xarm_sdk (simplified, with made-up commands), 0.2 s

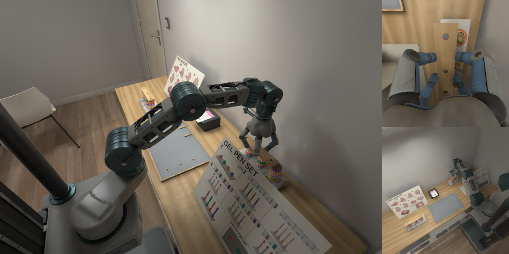R 703 5 154, 1 0 -100, 70 -71 1, 59, tips 0 -38 158, 40 0 157, 0 41 158, -38 0 157. Base. Camera 217 -404 757, 31 71 -64, 89 -44 -5
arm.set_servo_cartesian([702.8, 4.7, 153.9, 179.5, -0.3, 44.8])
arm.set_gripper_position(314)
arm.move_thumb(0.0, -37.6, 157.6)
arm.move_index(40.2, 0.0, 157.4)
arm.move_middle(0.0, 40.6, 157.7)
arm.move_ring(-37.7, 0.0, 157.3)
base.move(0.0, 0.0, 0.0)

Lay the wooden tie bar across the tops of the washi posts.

arm.set_servo_cartesian([724.1, -2.0, 150.9, 179.6, -0.3, 44.8])
arm.set_gripper_position(236)
arm.move_thumb(0.0, -23.2, 153.2)
arm.move_index(19.2, 0.0, 150.4)
arm.move_middle(4.0, 19.6, 150.7)
arm.move_ring(-21.2, 0.0, 151.3)
